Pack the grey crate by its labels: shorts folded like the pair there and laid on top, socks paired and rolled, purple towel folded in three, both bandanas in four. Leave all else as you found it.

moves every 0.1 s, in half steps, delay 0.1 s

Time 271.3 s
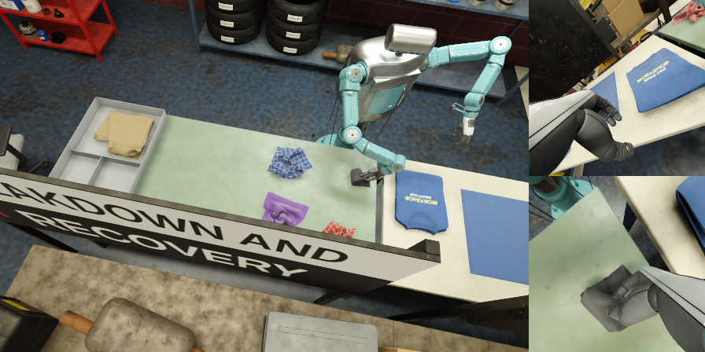C562 R657884452411546501546589499003t517540623i520558625m505559624e628829483 L780841490500600500487500599043t515482624i521424625m504424626e807759572

R510510499500504474500t500513495i500489497m500497499
R504508499500502470500t499501499i501497499m499500500
R502506500498500468500t498493501i501502500m500502501
R502504500498500468500t498492501i501503500m500502501
R502504500500500468500t499490501i500506500m500504501
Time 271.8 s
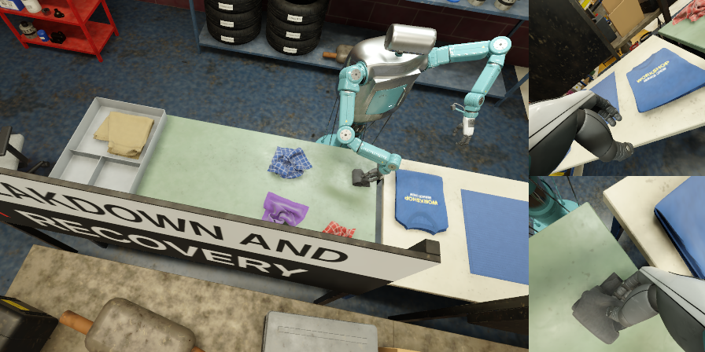C562 R660887452425567502566575498007t516538624i521559625m504560624e620831484 L780841490500600500487500599043t515482624i521424625m504424626e807759572

R502504500500500468500i500503500m500502500
R502504502500500468500t500491500i500504500m500504500
R502502502499500466500
R502500500497500466500t500493499i500504500m500505500
R502498500497500466500m500503500
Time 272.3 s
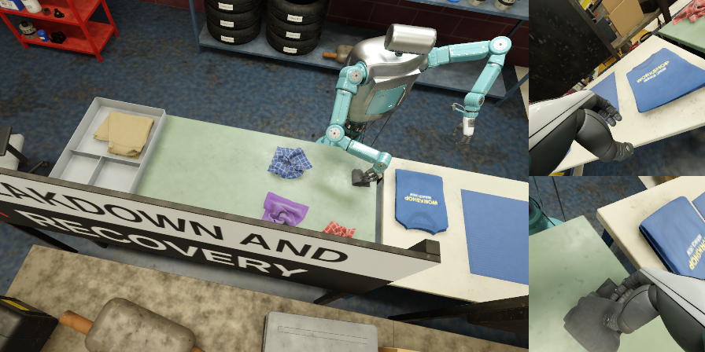C562 R662889452448586502586552497025t515525625i521565625m504565625e608834488 L780841490500600500487500599043t515482624i521424625m504424626e807759572

R502498500499500466500t500495499i500504500m500504500
R502498500499500466500t500495500i500505500m500504500
R500496500499500466500i500505500m500505500
R500496500499500466500t501495500i500505500m500505500e461502523
R500496500499500466500m500504500
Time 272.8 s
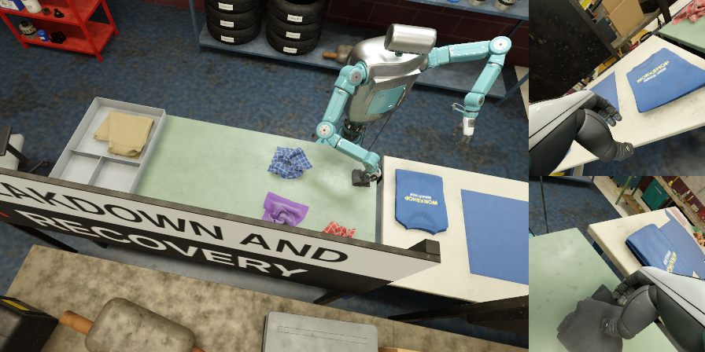C562 R664888452477597501597523497039t515517624i521571625m504571625e597836494 L780841490500600500487500599043t515482624i521424625m504424626e807759572

R500494500498500468500t501496500i500504500m500504500
R500494500498500468500i500503500m500503500
R500494500500500468500
R498498500499500480500t500500501
hold
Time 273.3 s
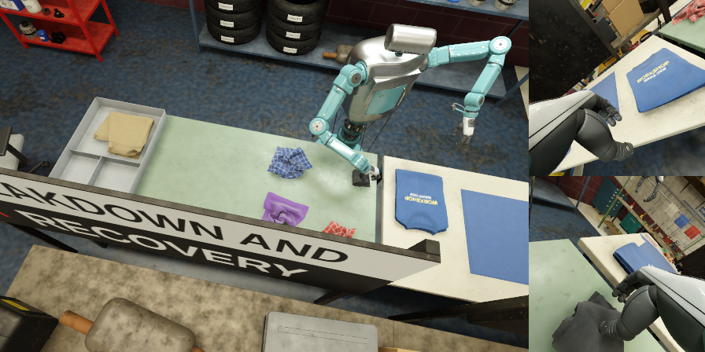C562 R665886451507600500600493496049t515513624i521577625m504577625e589837501 L780841490500600500487500599043t515482624i521424625m504424626e807759572

Rt500501501
Rt500502500
Rt500502500
Rt500502500
Rt501502500
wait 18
Rt500501500
hold
hold
Rt500499500
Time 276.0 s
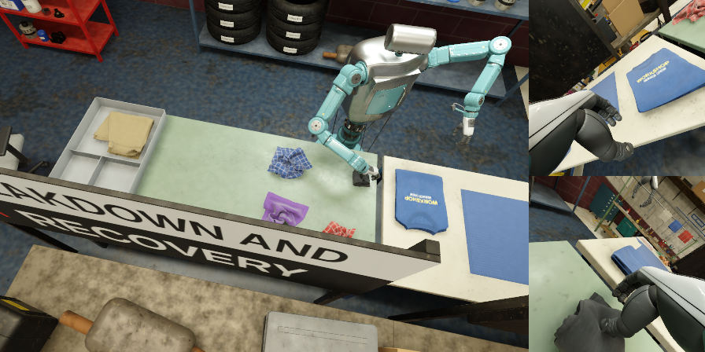C562 R665886452510600499599490497045t515517624i521577625m504577625e588837502 L780841490500600500487500599043t515482624i521424625m504424626e807759572

Rt500499500
hold
R500498500t500498500i500502500m500502500
R500490500t500497500
R500482500t500495500i500504500m500504500
R500476500500502502500t500494499i500504500m500504500
R496476501t500496500
R486480500500504502500t500493500i500507500m500507500
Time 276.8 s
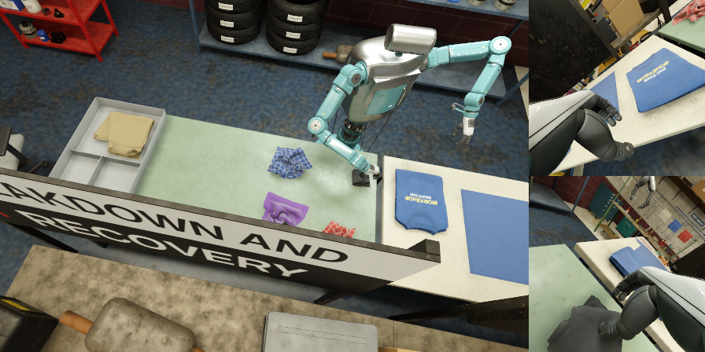C562 R665882452509600499599491496055t515511624i521581625m504581625e587836501 L780841490500600500487500599043t515482624i521424625m504424626e807759572

R475488497t500498500i500503500m500503500
R469494496500504500500t501494500i500507500m500507500
R467500496502504500500t501498500i500503500m500502500
R469510498502504500500t500493500i500508500m500507500
R474520500500504500500t500498500i500502500m500502500
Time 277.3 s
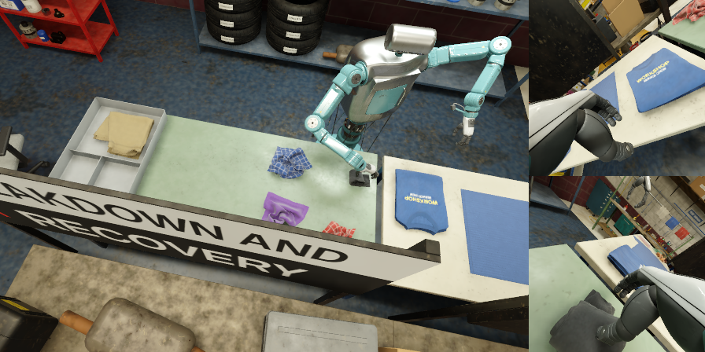C562 R658880451509600500599491492068t515505624i521588625m504588625e583834502 L780841490500600500487500599043t515482624i521424625m504424626e807759572

R484526500t500493500i500506500m500507500
R494526501t500497500i500502500m500503500
R500524500t500493500i500507500m500508500
R500518500t500493500i500507500m500507500
R500510500t500493500i500506500m500506500
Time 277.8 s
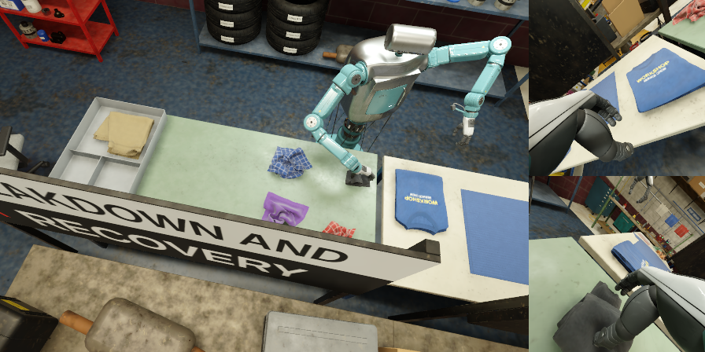C562 R655887451509600499599491491085t515497624i521597625m504597625e582835505 L780841490500600500487500599043t515482624i521424625m504424626e807759572

Rt500495500
hold
hold
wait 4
R500492500t500502501i500499500m500499500
R498482500500502498500t500504501i500497500m500497500
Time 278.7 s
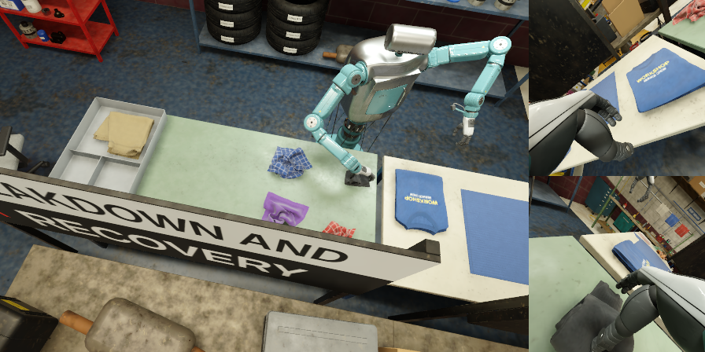C562 R655887451509600499599491491095t515491624i521601625m504601625e582835505 L780841490500600500487500599043t515482624i521424625m504424626e807759572

R496472501499502496500t500505501i500497501m500499500
R494468503499502494500t500511502i499494501m500497500
R488464504499502492500t500502500i500496500m500496500
R482464504498502488500t500502499i500498499m500495500
R475472505498502488500t500503498i500499499m500495500
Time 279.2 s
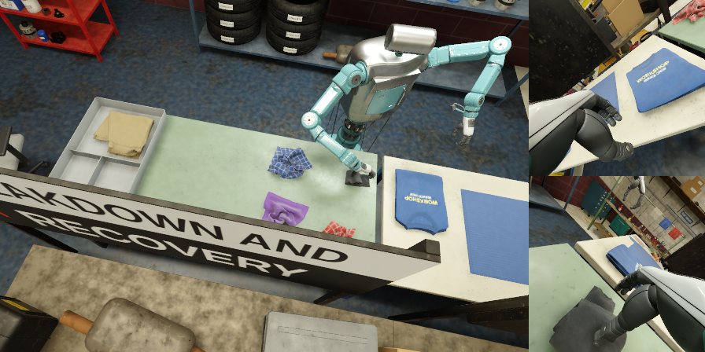C562 R653879451513599498598486489081t515499626i521594626m504596625e578832506 L780841490500600500487500599043t515482624i521424625m504424626e807759572

R469482506498502488500t500506499i500497500m500495500
R462490505498502488500t500502499i500495500m500495500
R458498506498502488500t500504500i500495500m500495500
R456504504499502490500t500504500i500496500m500495500
R458508506501502490500t500505500i500495500m500495500
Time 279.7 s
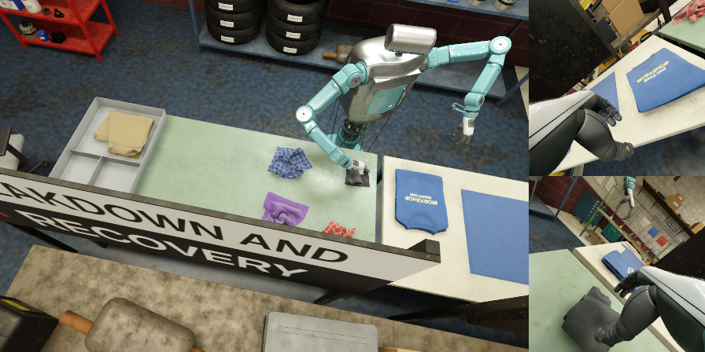C562 R645876453524597496596476488069t515504624i521589625m504589625e570829512 L780841490500600500487500599043t515482624i521424625m504424626e807759572

R468512504500502488500i500498500m500499500
R476518503498502488500t500510500i500494500m500497500
R486524502499500490500t500501500i500499500m500499500
R492524501499500492500t500508500i500494500m500496500
R498516500t500497500i500501500m500499500
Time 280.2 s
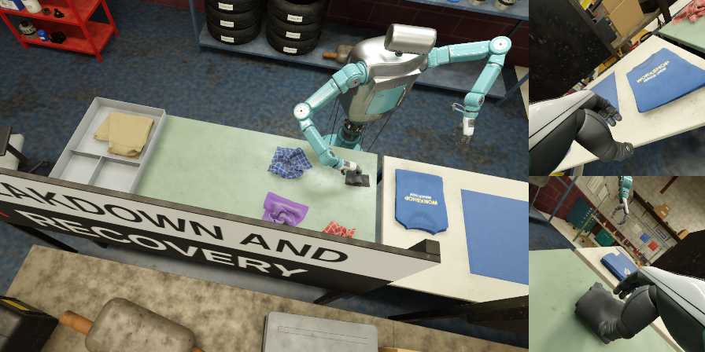C562 R638880454534594495593466487057t515512624i521584626m504585625e568830518 L780841490500600500487500599043t515482624i521424625m504424626e807759572

Ri500501500
Rm500501500
hold
hold
R506508501500500502500t500499500m500501500
R514516502501502504500t500498500i500501500
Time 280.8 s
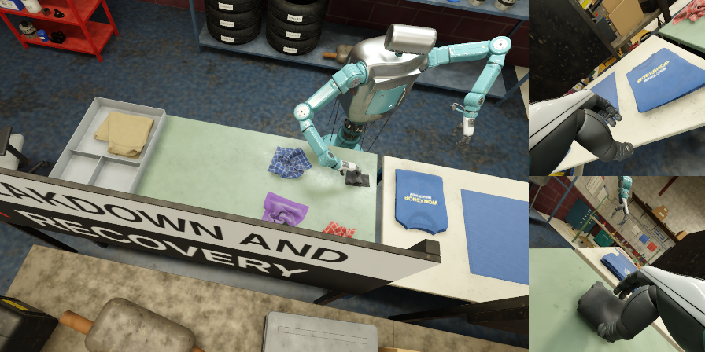C562 R638881454534594495593465487059t515510624i521584626m504584625e569832519 L780841490500600500487500599043t515482624i521424625m504424626e807759572

R517520504501502504500m500501500
R512522502501502506500t500499500
R506524499501502510500
R504524499502502512500e502496488
R502514500
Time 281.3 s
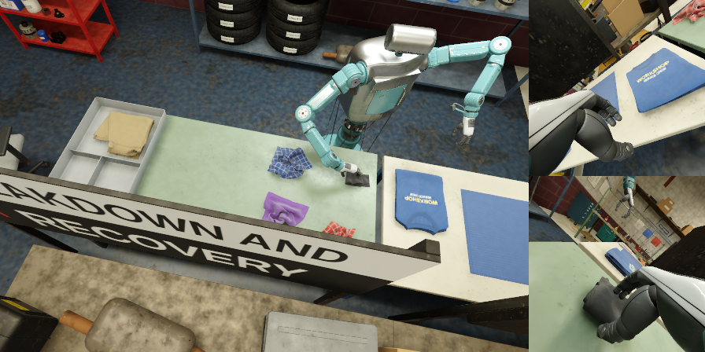C562 R641887454528596496595471485061t515508624i521585626m504585625e571833518 L780841490500600500487500599043t515482624i521424625m504424626e807759572

hold
R500500500
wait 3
R500502500500498502500
R502508500501498504500
R504514499501500506500
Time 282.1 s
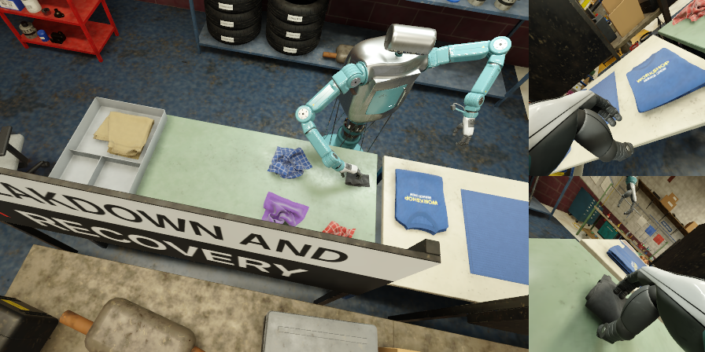C562 R641888454526596496595474485062t515508624i521585626m504585625e571833516 L780841490500600500487500599043t515482624i521424625m504424626e807759572

R504516499501500508500
R504516499
R502512500501500504500
R502508502
R500506500
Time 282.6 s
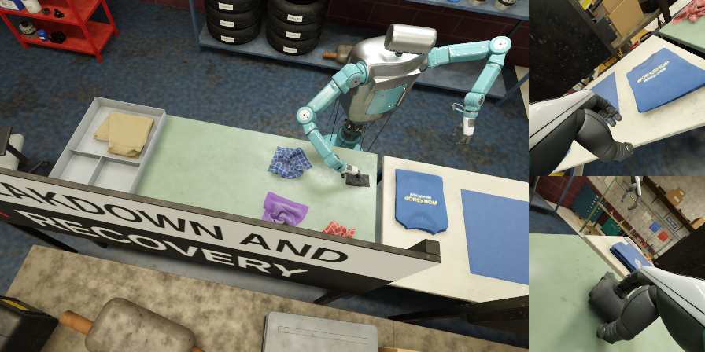C562 R642891454522598496596478485062t515508624i521585625m504585625e572833515 L780841491500600500487500599043t515482624i521424625m504424626e807759572

R500506500t500503500i500497500m500497500
R502506500502500502500t500505500m500498500
R506506501503500504500t501512500i500493500m500496500
R508506499501500504500t501519498i500488499m500493499
R506506499t501517498i500488499m500493499
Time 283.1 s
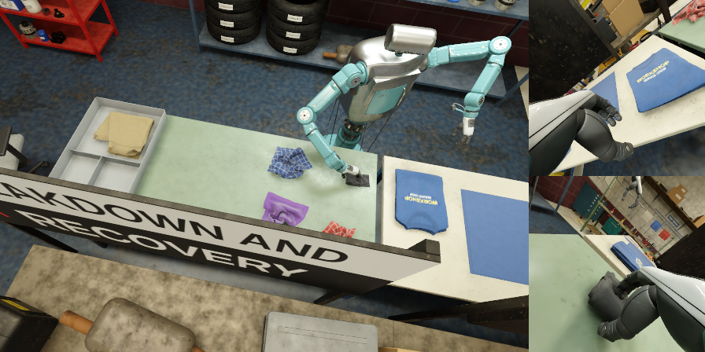C562 R642891454520598497597480485055t515513624i521583625m504583625e573833514 L780841491500600500487500599043t515482624i521424625m504424626e807759572

R504506499t499498500i500498500m500498501
R504508501t499494501i500498500m500497501
R504506501m500497501
R506506499500500498500t500506499i500496500m500499500
R506506499499500496500t501516497i500491499m500497500
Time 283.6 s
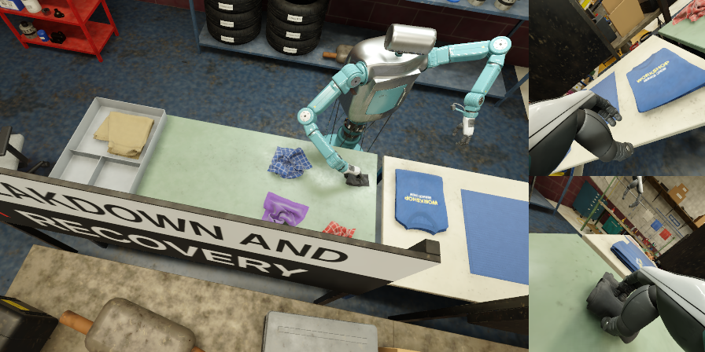C562 R644891453520598496597480485041t515520624i521575625m504576625e573834514 L780841490500600500487500599043t515482624i521424625m504424626e807759572

R504506501499500494500t502524494i500486498m500494499
R504504501499500494500t502520494i499486497m500493498
R504506499501500492500t501515496i499487497m500493499
R504506499499498492500i499488497m500494499
R504506499499500494500i500488497
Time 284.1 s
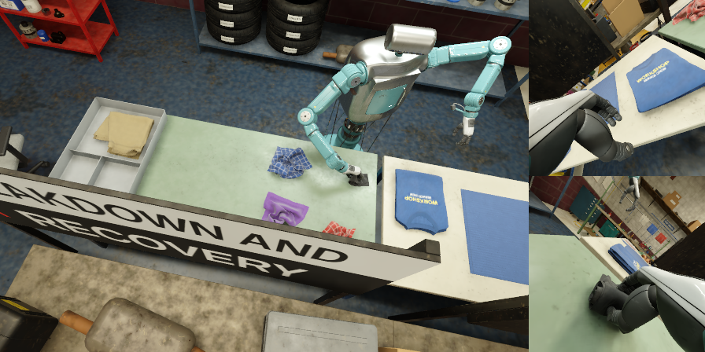C562 R646891453526597496595474485016t516538620i521568624m504571624e574836515 L780841491500600500487500599043t515482624i521424625m504424626e807759572

R506506499499500496500t502510497i500487497m500494499
R506506499t502511497
R506506499m500494499
R506508501t502512496i499487496
R506506501t502513496i499486496m500494499
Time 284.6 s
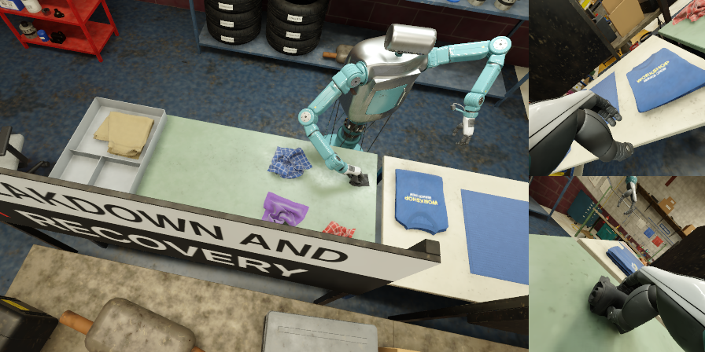C562 R647891453529596495594471486014t516539621i521566625m504569624e575837515 L780841490500600500487500599043t515482624i521424625m504424626e807759572

R506506501m500494498
hold
R502506502i500485496m500493498
hold
Rt502513495
R500506500t502514495
hold
Ri499485495m501493498
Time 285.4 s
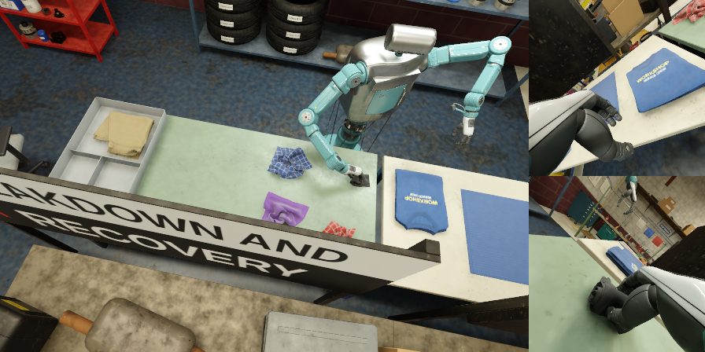C562 R648891453529596495594471486013t516539622i521566625m504567625e576837515 L780841491500600500487500599043t515482624i521424625m504424626e807759572

hold
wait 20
R500498500501500508500
R500494502504500516500
R500488502505500524500
R500482500506498529500
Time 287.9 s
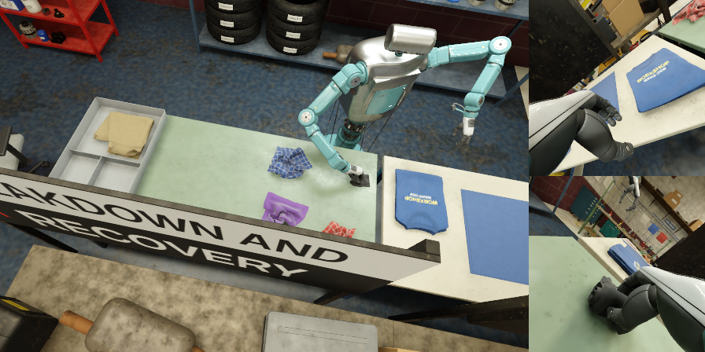C562 R648890453522597497596478485013t516538622i520566625m504567625e575835514 L780841490500600500487500599043t515482624i521424625m504424626e807759572

R502480500507498533500t502515494i500485495
R504482499505500534500
R506486499505500534500m500494498
R508488499505500534500i500485496
R510488497505500534500t502516494
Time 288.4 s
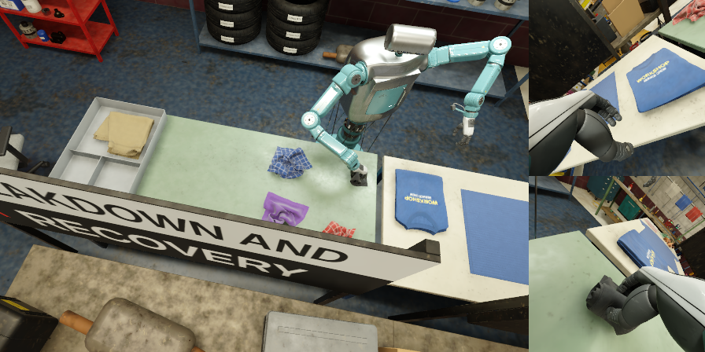C562 R647886453492600501599508486012t516538622i521565625m504566625e577831505 L780841490500600500487500599043t515482624i521424625m504424626e807759572

R512490496505498534500m500494498
R512492498507498533500t502518493
R514492498507500533500i499485495m500494498
R514494498505500534500m500494498
R514496498505500534500
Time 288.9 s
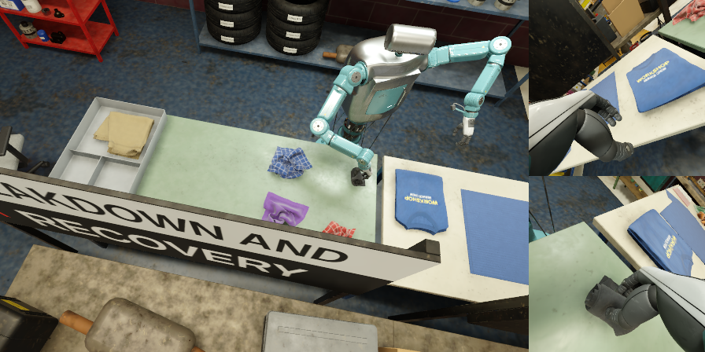C562 R649883453462592506591538487012t516536623i521563625m504564624e588831495 L780841490500600500487500599043t515482624i521424625m504424626e807759572

R514500498505498534500
R514502498505498534500m500494498
R514502498505500534500
R514504498505500534500t502520492
R514506498505498534500
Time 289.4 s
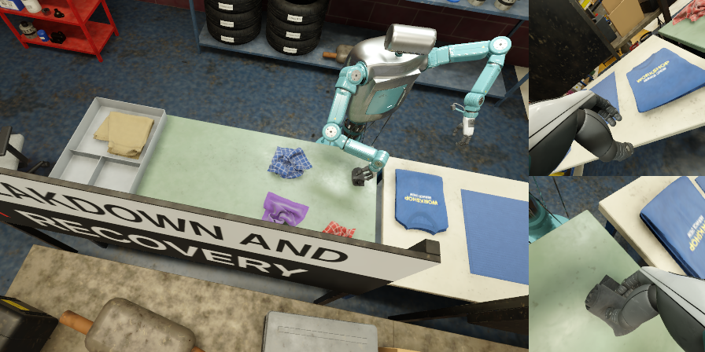C562 R652883452436576509575565490012t516536623i520562625m504563624e603830487 L780841490500600500487500599043t515482624i521424625m504424626e807759572

R514508498505498534500
R516508498505500534500
R516508498505500534500
R516510498505498534500
R514512500504498532500
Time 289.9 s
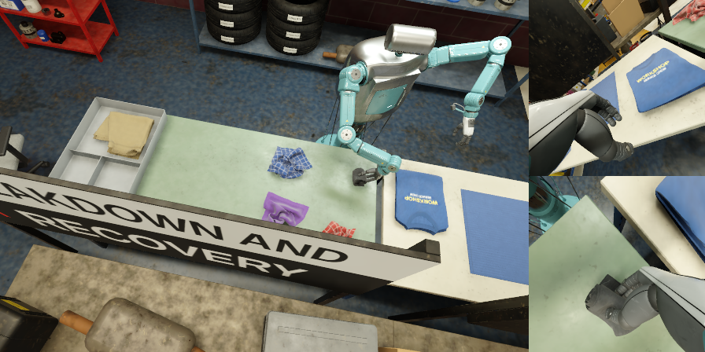C562 R655884452416552512552585494011t516536623i520562625m504563624e622829483 L780841490500600500487500599043t515482624i521424625m504424626e807759572

R512512500503498526500
R508508499503500520500i500486495e548490500
R504504499499500510500e526490498
hold
hold
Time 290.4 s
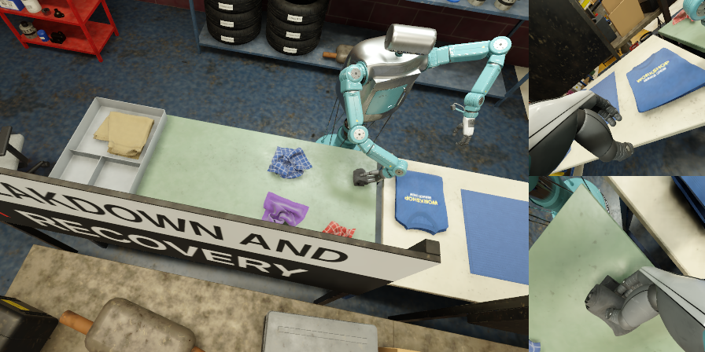C562 R657885452408536512536593495011t515536623i521562625m504563624e636827482 L780841490500600500487500599043t515482624i521424625m504424626e807759572

hold
hold
R508498499500500502500
R516498498500500500500
R522498495499500492500
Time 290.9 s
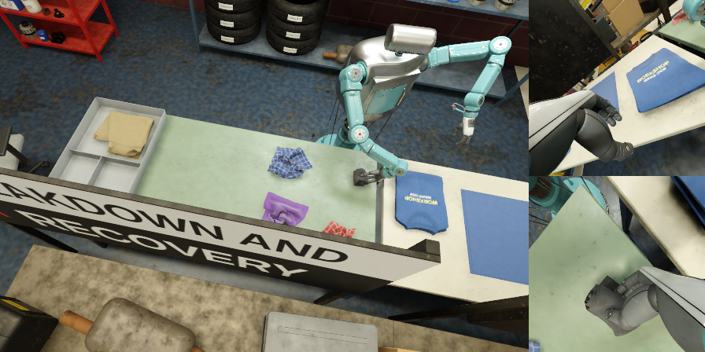C562 R658885452407536512536593495011t515536623i521562625m504563624e637827483 L780841490500600500487500599043t515482624i521424625m504424626e807759572

R522502497498500482500
R518504498497500474500
R516506498498500470500
R512504498498500468500t501514495i499490497m500496499
R506504499496500468500t500502499i500497499m500499500
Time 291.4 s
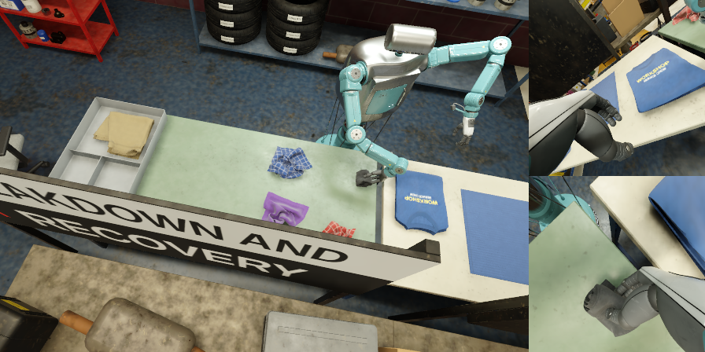C562 R663886451417554511554584494011t516536623i521562625m504563624e633827482 L780841490500600500487500599043t515482624i521424625m504424626e807759572

R504502499496500468500t500494501i500502500m500501501
R504502499496500468500t500492501i500503500m500502500
R504502499496500468500t500492501i500504501m500504501
R504504499495500466500t500494500i500503500
R506502499495500466500t500493500i500504500m500503500
